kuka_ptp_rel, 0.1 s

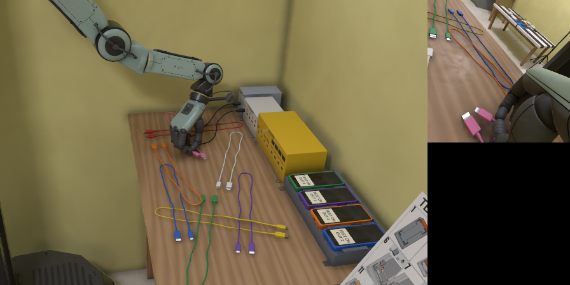R joints -4 31 42 -19 -105 160, 548 -55 12, 7 -9 -99, -90 -44 -2, 0, tips 22 47 130, 25 64 132, 8 52 89, -13 49 80. Torso joints 790. Base. Camera 123 -1372 830, 31 81 -49, 94 -33 5

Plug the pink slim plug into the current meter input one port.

PTP_REL {A1 -0.01, A2 -0.72, A3 2.56, A4 -0.19, A5 -1.76, A6 -0.62}
SET_thumb({thumb_x 1.4, thumb_y 6.5, thumb_z -4.2})
SET_index({index_x 1.8, index_y -5.6, index_z -4.5})
SET_middle({middle_x 0.0, middle_y 0.0, middle_z -1.0})
SET_ring({ring_x 0.0, ring_y 0.0, ring_z -1.0})
